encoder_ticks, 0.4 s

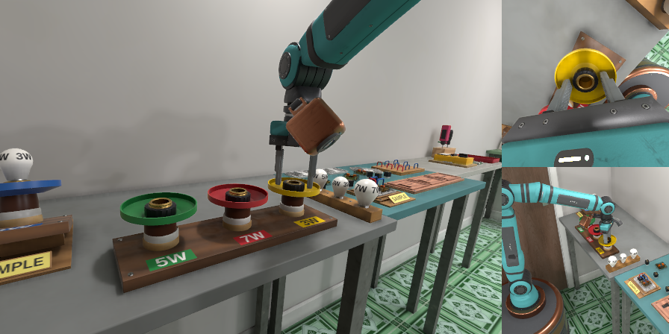R joints 11 0 112 0 68 -146, 621 -103 845, 0 1 -100, -70 -71 0, 54. Camera 226 237 978, 84 -50 -21, -50 -87 5
2168,2044,3327,2052,2820,383,54

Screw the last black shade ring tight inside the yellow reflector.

2168,2045,3326,2048,2823,114,38
